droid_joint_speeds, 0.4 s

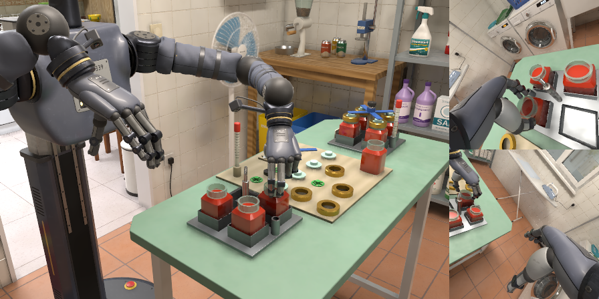R joints 78 59 -48 120 -103 91 -145, 489 -225 287, 1 0 -100, 94 34 0, 96, tips 15 -12 123, 21 106 124, 4 106 125, -13 107 122, -28 104 102. L joints 74 44 -76 95 82 -57 -5, 578 125 100, 0 0 -100, -59 81 0, 50, tips 15 -14 124, 24 -78 125, 6 -79 126, -10 -43 56, -22 -42 51. Torso joints 686. Base. Camera 990 -634 557, -54 74 -39, 81 59 -1

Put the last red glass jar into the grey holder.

[0.00, 0.00, 0.00, 0.00, 0.00, 0.00, 0.00, 0.00, 0.000, 0.000, 0.000, 0.000, 0.000, 0.000, 0.000, 0.000, 0.000, 0.000, 0.000, 0.000, 0.000, 0.000, 0.000, 0.00, 0.00, 0.00, 0.00, 0.00, 0.00, 0.00, 0.40, 0.000, 0.000, 0.000, 0.000, 0.000, 0.000, 0.000, 0.000, 0.000, 0.000, 0.002, 0.017, 0.001, 0.007, 0.018, 0.000, 0.000, 0.000, 0.000]
